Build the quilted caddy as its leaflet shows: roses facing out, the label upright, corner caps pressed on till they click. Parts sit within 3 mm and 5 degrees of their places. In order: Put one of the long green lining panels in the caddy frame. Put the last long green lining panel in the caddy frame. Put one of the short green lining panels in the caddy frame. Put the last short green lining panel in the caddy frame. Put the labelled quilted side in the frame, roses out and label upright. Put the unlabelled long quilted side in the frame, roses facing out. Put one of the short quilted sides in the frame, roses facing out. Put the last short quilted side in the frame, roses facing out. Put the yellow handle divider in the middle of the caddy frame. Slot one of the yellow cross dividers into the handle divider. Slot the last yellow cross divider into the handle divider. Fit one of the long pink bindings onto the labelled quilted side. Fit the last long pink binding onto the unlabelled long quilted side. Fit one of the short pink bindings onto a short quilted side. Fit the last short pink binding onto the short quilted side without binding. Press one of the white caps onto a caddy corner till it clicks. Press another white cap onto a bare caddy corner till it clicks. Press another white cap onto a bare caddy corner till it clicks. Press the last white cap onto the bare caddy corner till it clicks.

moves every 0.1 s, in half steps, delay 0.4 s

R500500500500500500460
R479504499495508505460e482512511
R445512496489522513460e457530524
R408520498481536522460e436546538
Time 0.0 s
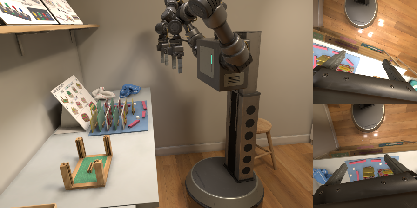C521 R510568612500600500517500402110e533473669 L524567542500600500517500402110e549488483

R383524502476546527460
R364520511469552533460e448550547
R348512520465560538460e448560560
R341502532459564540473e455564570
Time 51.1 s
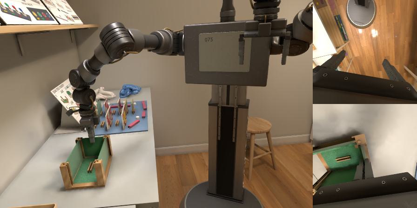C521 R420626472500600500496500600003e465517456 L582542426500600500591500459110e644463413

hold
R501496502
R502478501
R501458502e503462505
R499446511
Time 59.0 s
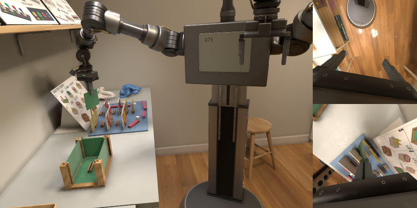C521 R404592540500600500411500546003e439493496 L582542426500600500591500459110e644463413

R520502375500536500500
R519500379500536500500
R519502379498536501500
R521500376498536501500
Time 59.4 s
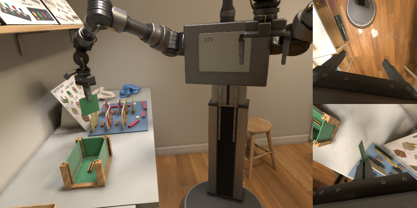C521 R407593516500600500425500566003e450491480 L581542426500600500591500459110e644463413

R520502375498536501500
R520500375500538500500
R519502377500538500500
R519500377500536500500
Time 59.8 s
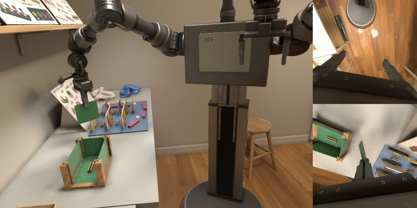C521 R411593492500600500443500582003e461490469 L582542426500600500591500459110e644463413

R519500377498536501500
R520500375498536501500e524514475
R520502375498534501500e521528472
R520502375498528501500e520544466
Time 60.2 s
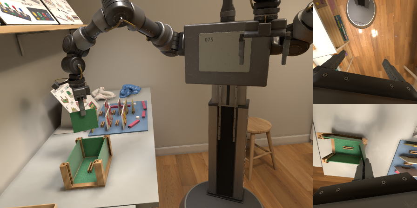C521 R415593471500600501463499593003e468490464 L582542426500600500591500459110e644463413

R519508385498520501500e513552470
R517516400500512500500e502554477
R512524428e496548485
R505528457e495540489
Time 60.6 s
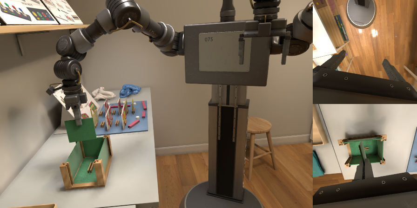C521 R419594444500600500488500599003e474495457 L582542426500600500591500459110e644463413

R502524483e496528493
R501514496e497516497
hold
hold
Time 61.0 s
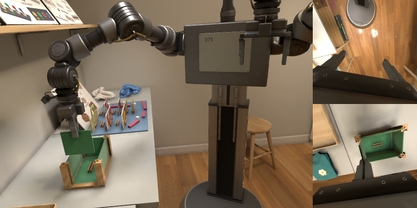C521 R422597426500600501495499600003e475505453 L582542426500600500591500459110e644463413

hold
R501508502
R501518502
R501522502
